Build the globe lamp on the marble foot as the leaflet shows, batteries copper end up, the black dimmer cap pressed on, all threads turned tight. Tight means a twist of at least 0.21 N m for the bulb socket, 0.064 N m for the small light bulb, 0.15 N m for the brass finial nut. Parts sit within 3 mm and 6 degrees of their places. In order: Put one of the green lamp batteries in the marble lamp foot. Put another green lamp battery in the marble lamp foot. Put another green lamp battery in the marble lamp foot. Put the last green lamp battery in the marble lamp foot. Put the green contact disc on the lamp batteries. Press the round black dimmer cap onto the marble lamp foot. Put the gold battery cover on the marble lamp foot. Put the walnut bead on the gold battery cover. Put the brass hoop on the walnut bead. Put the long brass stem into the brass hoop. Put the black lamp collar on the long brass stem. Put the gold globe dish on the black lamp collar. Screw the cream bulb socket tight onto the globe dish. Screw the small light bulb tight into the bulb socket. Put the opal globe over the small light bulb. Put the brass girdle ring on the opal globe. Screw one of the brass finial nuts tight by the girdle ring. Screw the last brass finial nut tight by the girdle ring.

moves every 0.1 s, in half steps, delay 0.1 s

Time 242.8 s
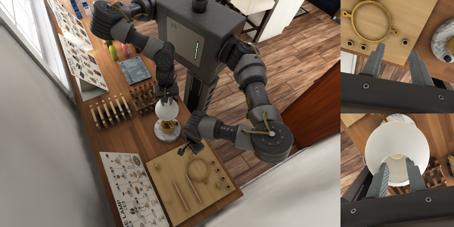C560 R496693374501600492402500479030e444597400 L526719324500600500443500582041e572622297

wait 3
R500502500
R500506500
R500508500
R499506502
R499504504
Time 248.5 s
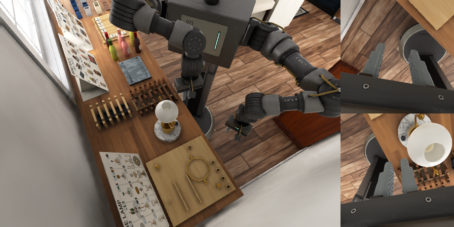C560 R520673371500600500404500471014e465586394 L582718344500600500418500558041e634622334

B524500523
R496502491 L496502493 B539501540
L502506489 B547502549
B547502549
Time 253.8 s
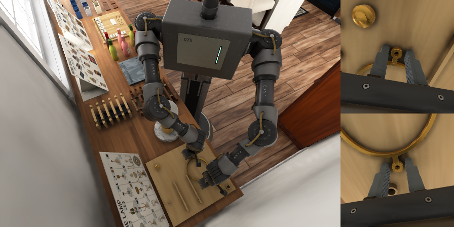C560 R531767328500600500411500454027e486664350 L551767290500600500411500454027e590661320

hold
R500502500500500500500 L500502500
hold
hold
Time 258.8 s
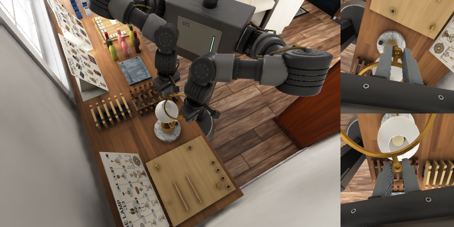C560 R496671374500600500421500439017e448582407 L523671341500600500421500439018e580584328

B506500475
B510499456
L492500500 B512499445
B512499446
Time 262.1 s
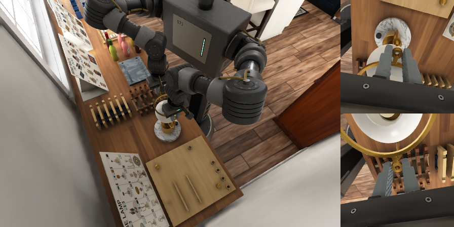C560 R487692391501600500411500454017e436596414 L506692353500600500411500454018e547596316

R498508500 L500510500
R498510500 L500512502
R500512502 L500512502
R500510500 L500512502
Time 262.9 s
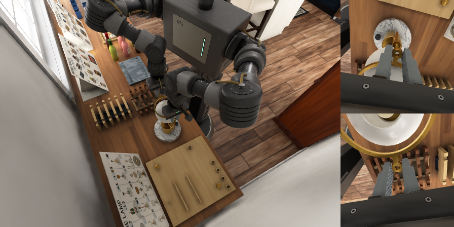C560 R487696391501600500411501454017e436598412 L506696353500600500411500454018e546600316

R500510500 L500512502
R500510500 L500512500
R500510500 L500512500
R500510500 L500512500
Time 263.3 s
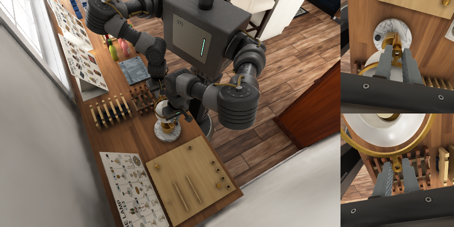C560 R487698391500600500411501454017e436600412 L506699353500600500411500454018e545602315

R500512500 L500512500
R500512500 L500510500
R500510502 L500510502
R500508502 L500508502
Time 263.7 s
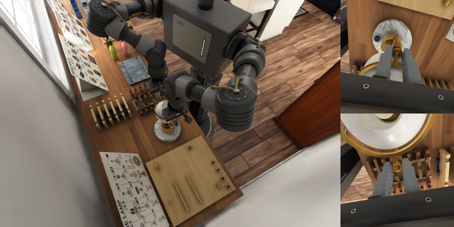C560 R487701391501600500411501454017e436602411 L506701353500600500411500454018e544604315

hold
hold
hold
R500500500500500500510 L500500500500500500510
hold
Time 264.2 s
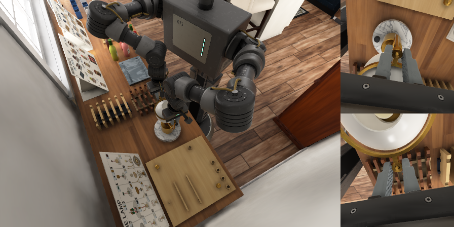C560 R487702391501600500411501454017e436603410 L506703353500600500411500455018e544605315

hold
hold
R500492500 L503496497500498500509
R498482500 L506490492
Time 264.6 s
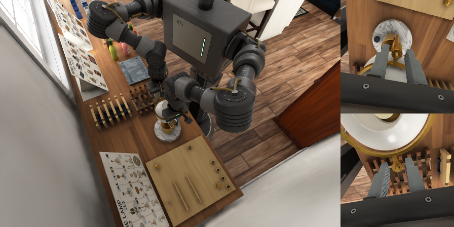C560 R487702391501600500411501454027e436603410 L506703353500600500411500455028e544605315

R486470491500498500500 L519494477500494500500
R468462477500494500500 L537506456500486500500
R443466460500488500500 L554518435500478500500e579514468
R423482445500484502500 L564526423500476500500e593520467
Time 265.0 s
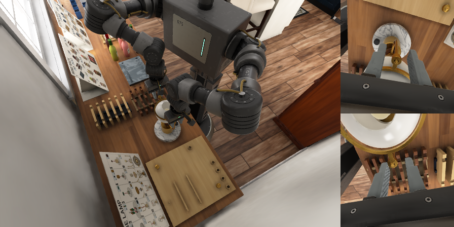C560 R485698390501600500412500453027e435600413 L509702350500600500412500452037e550605312

R411496437500482502500 L566530418500474500500e598526470
R406502434500480500500 L570532415500474500500e601530475
R406502434500480500500 L568536417500472500500
R406502434500480500500e495502503 L567542420500472500500
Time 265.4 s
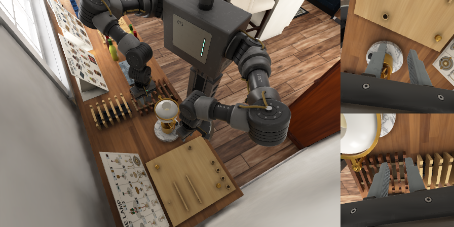C560 R467695378500600500418500443027e429598418 L523708333500600500423500436037e569610306

R408504436498482500500e501502498 L565548422500472500500
R411508439498482500500 L564554423498474500500
R428520450498484500500 L562560425498474499500e571558497
R450536465 L559564428500472498500
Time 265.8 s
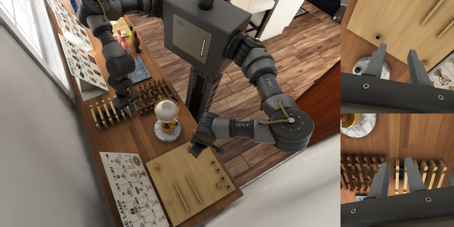C560 R449696365501600500426501432027e428600418 L535717317500600500437500423037e587618304

R475544481499494502500 L557568431500472500500
R490536494 L557568431498472500500
R498520500e501510496 L558570432498474500500e545552508
R500508502e500506498 L558570434498474500500e539552509
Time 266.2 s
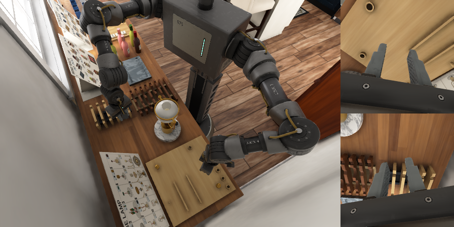C560 R442703360500600500430500429027e429606415 L547730303500600501452501412037e598628304

L558568443498478500500
R502500500 L556562451498484500500
L553556462500490500500
L549548472500494500500
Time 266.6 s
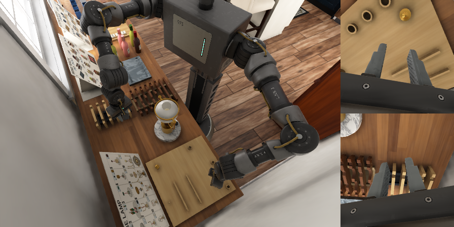C560 R442704360500600500430500429027e429606415 L558744291500600500466500406037e604637305

L539536482
L527524491
L514512497498500500500
hold
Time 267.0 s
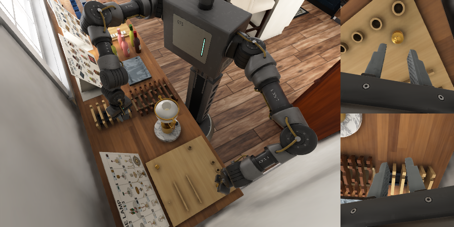C560 R442704360500600500430500429027e429606415 L566752286500600501469501405037e607641306

hold
hold
L500500500
hold
L500508500
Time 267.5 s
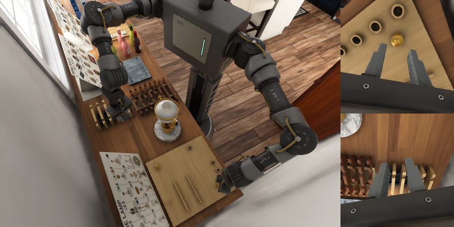C560 R442704360500600500430500429027e429606415 L567753286500600500469500405037e608642307

L500518500
L500532502
L500544502
L500548500
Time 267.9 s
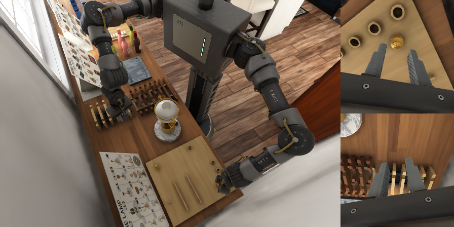C560 R442704360500600500430500429027e429606415 L567756286500600500469500405037e607644307

L500544500
L500530500e485514499
L500518500e492506500
L500508500e494502499
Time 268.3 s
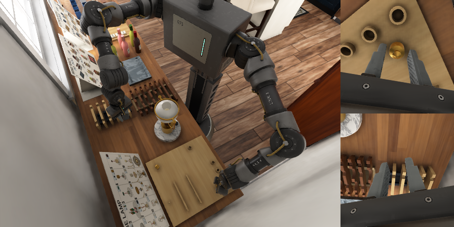C560 R442704360500600500430500429027e429606415 L567765286500600500469500405037e603649306

hold
L500500502
L500500502500500502464
hold
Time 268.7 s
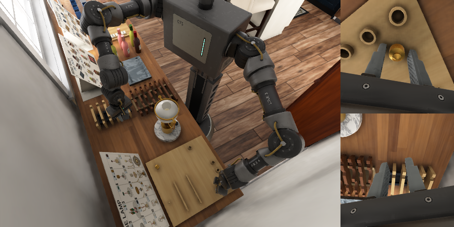C560 R442704360500600500430500429027e429606415 L567766286500600500469500405037e602649306

L500500500500500500500
hold
hold
hold
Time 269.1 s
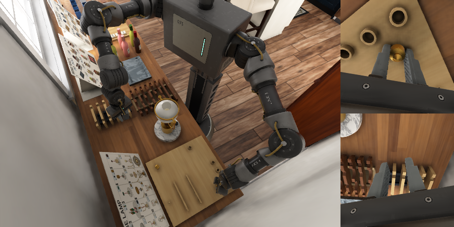C560 R442704360500600500430500429027e429606415 L567766286500600500469500405024e602649306

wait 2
L500488500
L498472500
L488446503
L476424510
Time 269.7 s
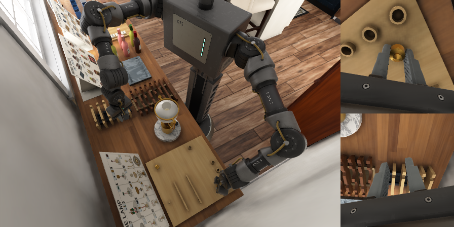C560 R442704360500600500430500429027e429606415 L567762286500600500469500405024e603648306

L462408522
L453406534
L444414551e488456493
L439424562
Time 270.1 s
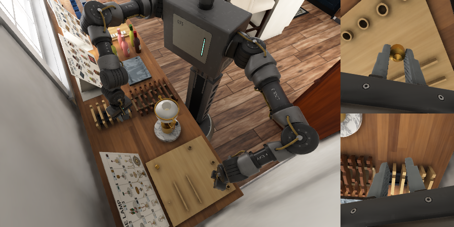C560 R442704360500600500430500429027e429606415 L559745291500600499469499405024e606639306

L437432571
L437434573
L436434575
Re500500500 L436434575e442464489
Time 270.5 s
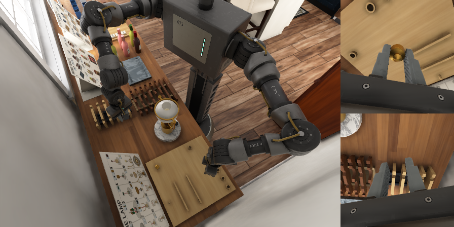C560 R442704360500600500430500429027e429606415 L547731305500600499469499405024e601633304

L436434575e434458491
L436432575
L436432575
L436432575e413438505
